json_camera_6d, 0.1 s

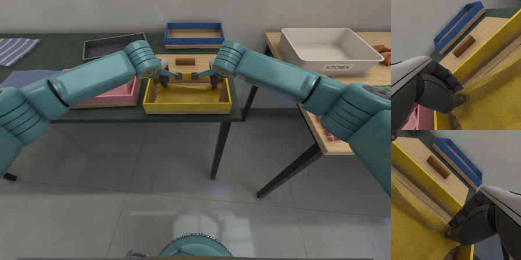R 68 -174 623, 0 46 89, 0 -89 46, 0, tips 14 35 124, 17 50 125, 4 50 123. L -115 -173 623, 0 46 89, 0 89 -46, 1, tips 17 -43 122, 21 -60 125, 4 -58 125. Base. Head 0 55. Camera 469, 0 -57 -82
{"right": {"position": [0.068, -0.174, 0.623], "rotation": [-1.000, 0.005, 0.000, -0.004, -0.887, 0.462], "gripper": 0.000, "thumb": [0.014, 0.035, 0.124], "index": [0.017, 0.050, 0.125], "middle": [0.004, 0.050, 0.123]}, "left": {"position": [-0.115, -0.173, 0.623], "rotation": [1.000, 0.000, 0.002, 0.001, 0.888, -0.459], "gripper": 0.001, "thumb": [0.017, -0.043, 0.122], "index": [0.021, -0.060, 0.125], "middle": [0.004, -0.058, 0.125]}, "base": [0.000, 0.000, 0.000], "head": [0.001, 0.958]}

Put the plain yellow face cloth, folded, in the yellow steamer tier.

{"right": {"position": [0.068, -0.178, 0.634], "rotation": [-1.000, 0.005, 0.000, -0.004, -0.899, 0.438], "gripper": 0.000, "thumb": [0.017, 0.054, 0.117], "index": [0.020, 0.035, 0.119], "middle": [0.004, 0.048, 0.122]}, "left": {"position": [-0.115, -0.178, 0.634], "rotation": [1.000, 0.000, 0.002, 0.001, 0.896, -0.444], "gripper": 0.000, "thumb": [0.017, -0.054, 0.118], "index": [0.020, -0.049, 0.121], "middle": [0.005, -0.053, 0.123]}, "base": [0.000, 0.000, 0.000], "head": [0.001, 0.958]}
